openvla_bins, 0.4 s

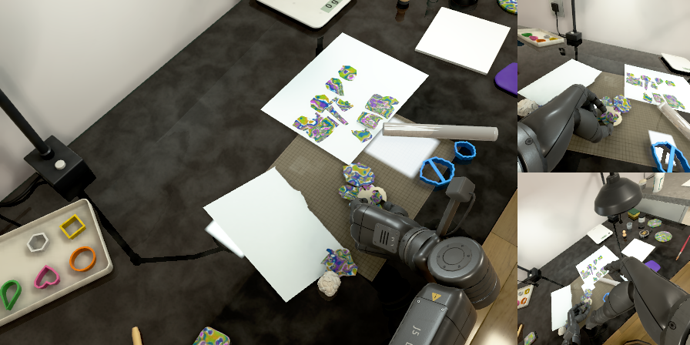R 361 -149 531, -71 51 49, 0 -69 72, 96, tips 15 -12 123, 21 106 124, 4 106 125, -13 107 122, -28 104 102. L 198 54 771, 21 -21 95, 97 15 -18, 14, tips 15 -26 124, 15 -67 125, 6 -44 74, -10 -40 66, -21 -39 60. Camera 713, -8 -53 -85

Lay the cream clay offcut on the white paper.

128 128 128 128 128 128 255 128 128 128 128 128 128 128 128 128 128 128 128 128 128 128 128 128 128 128 128 128 11 128 123 128 130 133 128 128 128 128 128 128 128 128 128 128
